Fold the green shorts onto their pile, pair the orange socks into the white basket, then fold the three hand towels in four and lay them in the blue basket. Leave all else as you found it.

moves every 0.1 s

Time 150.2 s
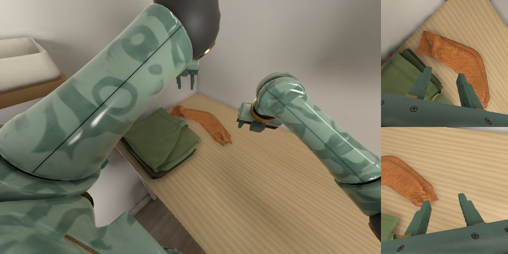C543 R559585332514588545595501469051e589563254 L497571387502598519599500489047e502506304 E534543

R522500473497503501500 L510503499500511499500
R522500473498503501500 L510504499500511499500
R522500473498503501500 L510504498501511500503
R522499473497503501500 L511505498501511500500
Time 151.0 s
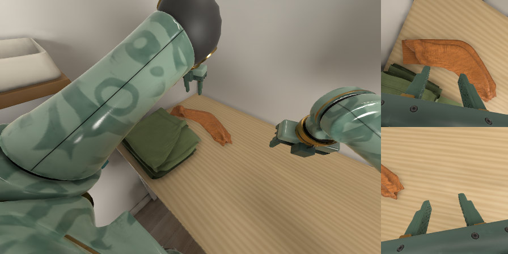C543 R578585308515591538592501460051e610563237 L506577386508598518590500456053e503508305 E534543

R521499473498503501500 L511506498500511500500
R522499473497503501500e517498476 L511508498500511500500
R522500473497503501500e515499475 L511509498500511500503
R522500473497503500500e515497474 L511509498500511500500
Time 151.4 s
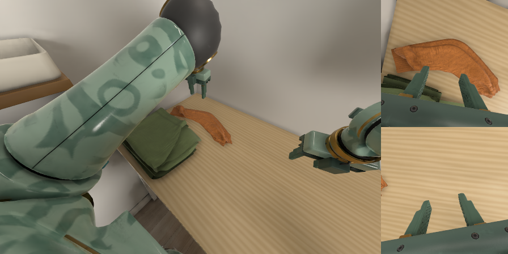C543 R588585297516593535590501456051e617562226 L511581385511598516581500441056e503510306 E534543

R522499473498503500500 L512509498500511499500
R521499473498503501500 L513512497500508499500
R522500473497503501500 L513516497500504500500
R522500473497503501500 L515522497500502500500
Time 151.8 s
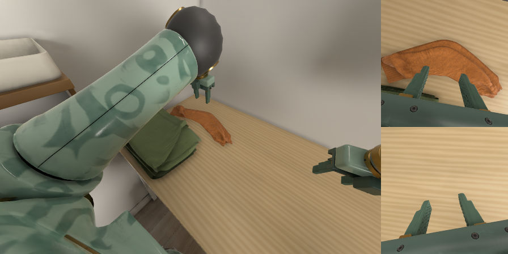C543 R597585285516594531588501452051e623560213 L517587385513598514575500434056e504513307 E534543

R522500473498503501500e508499471 L517528497
R522499473498503501500 L515532497
R521499473498503501500 L512533498
R520499475498503501500 L507532498
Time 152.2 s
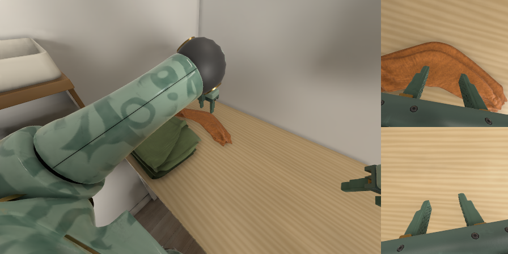C543 R607585273516595528586501448051e627559200 L523601384513598514574500433056e507522308 E534543

R518500477498503501500 L502528499
R516500480498503500500 L500523500
R513499484498502500500 L500519500e499510504
R509499488 L499515499e499506503
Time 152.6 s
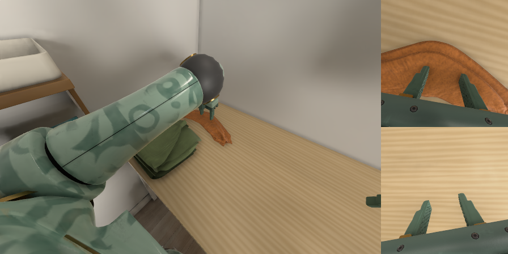C543 R613585266516595525584500446051e628557189 L524610384513598514574500433056e508529309 E534543

R506500491499501500500 L499510499
R504500495
R501499498 L500500500
hold
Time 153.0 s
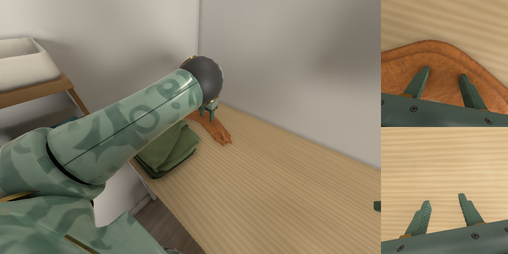C543 R614584264516596524583500445051e628556187 L523613384513598514574500433056e508530310 E534543

hold
L500502500
L500503500
L499502499
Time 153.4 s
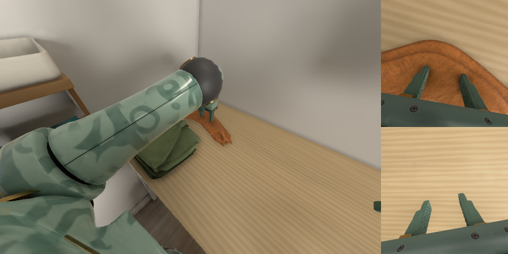C543 R614584264516596524583500445051e628556187 L523613384513598514574500433056e508530310 E534543

hold
hold
L500502500
L500503500
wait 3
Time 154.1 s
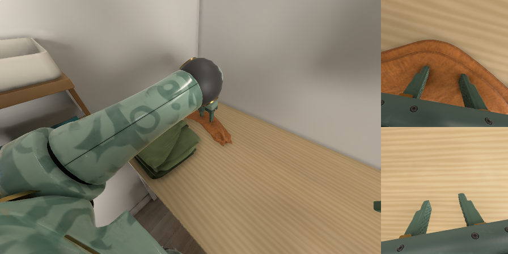C543 R614584264516596524583500445051e628556187 L523613384513598515574500433056e508530310 E534543

L500503499500500500492
hold
hold
hold
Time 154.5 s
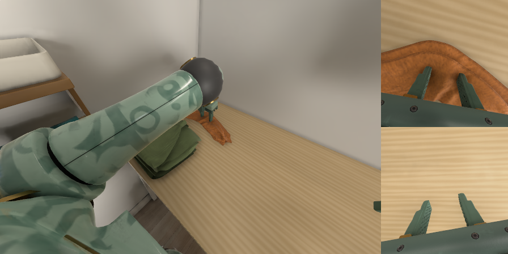C543 R614584264516596524583500445051e628556187 L524613384513598515574500433048e508530310 E534543

L499503500500500500492
hold
hold
L500503499500500500492
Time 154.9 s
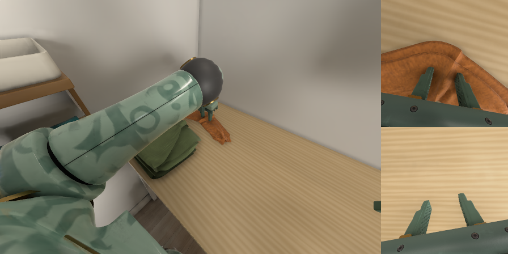C543 R614584264516596524583500445051e628556187 L523613384513598515574500433040e508530310 E534543

hold
hold
hold
L499503500499500500492
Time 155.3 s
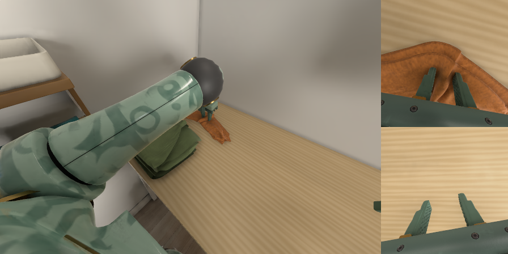C543 R614584264516596524583500445051e628556187 L524613384513598515574500433025e508530310 E534543

hold
L499503499500500500497
L500503499500500500490
hold
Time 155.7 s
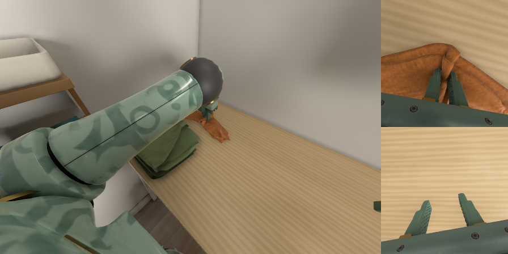C543 R614584264516596524583500445051e628556187 L523613384513598515574500433015e508530310 E534543

L500503500500500500509
hold
L499503499500500500494
hold
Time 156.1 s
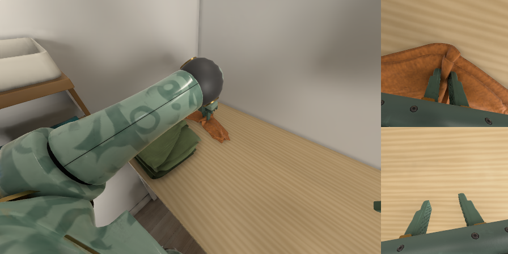C543 R614584264516596524583500445051e628556187 L523613384513598515574500433016e508530310 E534543

hold
L500503500499500500493
hold
hold
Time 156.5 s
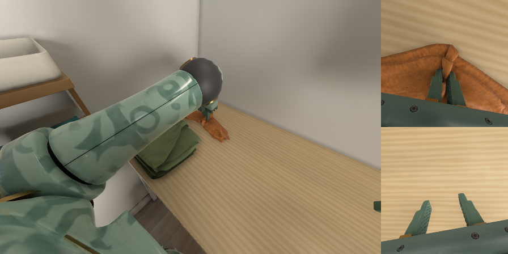C543 R614584264516596524583500445051e628556187 L523613384513598514574500433010e508530310 E534543

L500503499500500500495
L500503499500500500495
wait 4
L500501500
L500497500
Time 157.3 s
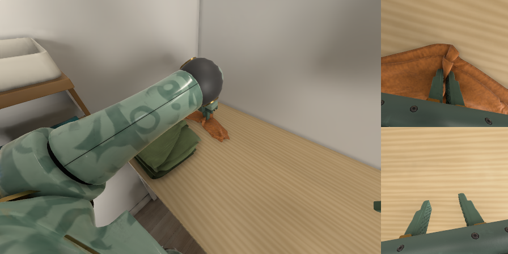C543 R614584264516596524583500445051e628556187 L524613384513598515574500433007e508530310 E534543

L499493499
L499488499
L500483500
L500480500
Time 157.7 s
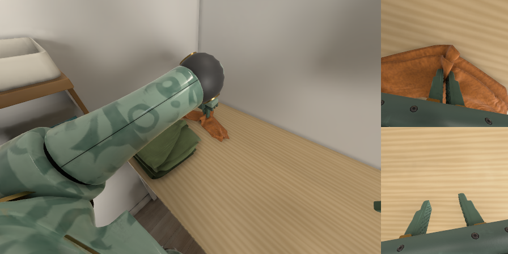C543 R614584264516596524583500445051e628556187 L523610384513598514574500433007e508527309 E534543

L500479499
L500477500501500499500
L500476500503499498500e500483494
L500476501504498497500e500482493
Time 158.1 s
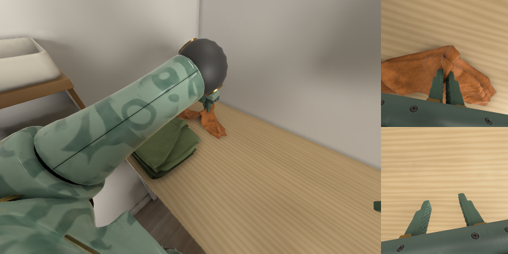C543 R614585264516596524583500445051e628556187 L524599384514598517575500434007e508521307 E534543

L500477500504498497500e500482491
L500477500504498497500e501484491
L500476501504498496500
L499477500504498496500
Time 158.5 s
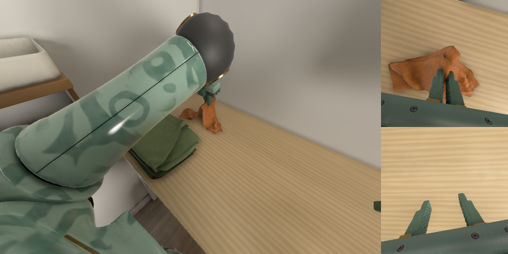C543 R614584264516596524583500445051e628556187 L524589384519595523577500436007e508514303 E534543

L499477500504498497500
L499476501504497497500
L499477501504497497500
L499479500504498497500
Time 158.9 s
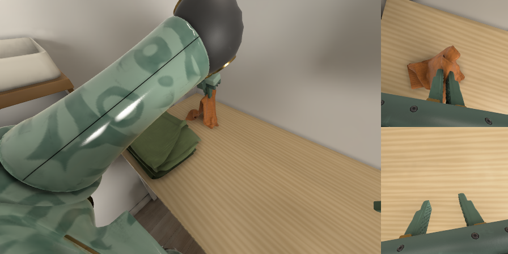C543 R614584264516596524583500445051e628556187 L523580385522593529579500439007e508508298 E534543

L500482499503499497500
L499486499503499498500
L499490500502499498500
L499492500
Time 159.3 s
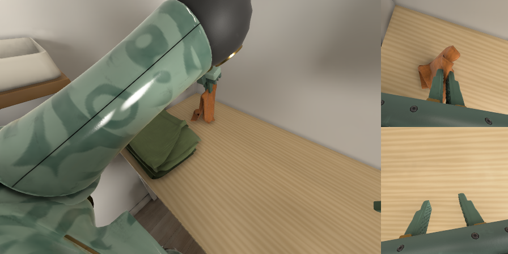C543 R614584264516596524583500445051e628556187 L523573385525591534580500441007e508505295 E534543

L500495500
L500498500501500500500
hold
hold
